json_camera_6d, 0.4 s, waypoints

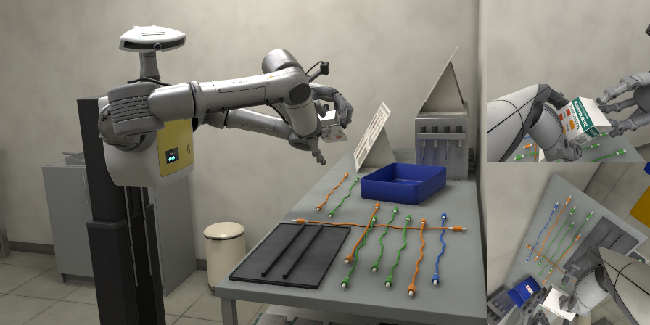R 202 -100 1328, 45 -1 89, 10 99 -4, 63, tips 15 28 134, 25 64 135, 5 150 123, -11 65 131. L 228 -100 1406, 7 94 -32, -93 18 33, 63, tips 12 -10 134, 26 -89 136, 8 -89 135, -11 -46 60. Base. Camera 563, -7 -98 -21
{"right": {"position": [0.202, -0.100, 1.328], "rotation": [0.885, -0.110, -0.452, 0.102, 0.994, -0.043], "gripper": 0.063, "thumb": [0.015, 0.028, 0.134], "index": [0.025, 0.064, 0.135], "middle": [0.005, 0.150, 0.123], "ring": [-0.011, 0.065, 0.131]}, "left": {"position": [0.228, -0.100, 1.406], "rotation": [-0.370, -0.273, -0.888, -0.926, 0.184, 0.330], "gripper": 0.063, "thumb": [0.012, -0.010, 0.134], "index": [0.026, -0.089, 0.136], "middle": [0.008, -0.089, 0.135], "ring": [-0.011, -0.046, 0.060]}, "base": [0.000, 0.000, 0.000]}

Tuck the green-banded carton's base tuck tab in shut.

{"right": {"position": [0.198, -0.086, 1.334], "rotation": [0.883, -0.100, -0.459, 0.126, 0.992, 0.025], "gripper": 0.062, "thumb": [0.015, 0.028, 0.134], "index": [0.026, 0.064, 0.136], "middle": [0.005, 0.150, 0.123], "ring": [-0.011, 0.065, 0.131]}, "left": {"position": [0.227, -0.100, 1.405], "rotation": [-0.370, -0.273, -0.888, -0.926, 0.184, 0.330], "gripper": 0.048, "thumb": [0.004, -0.028, 0.132], "index": [0.026, -0.081, 0.135], "middle": [0.006, -0.080, 0.134], "ring": [-0.011, -0.046, 0.060]}, "base": [0.000, 0.000, 0.000]}
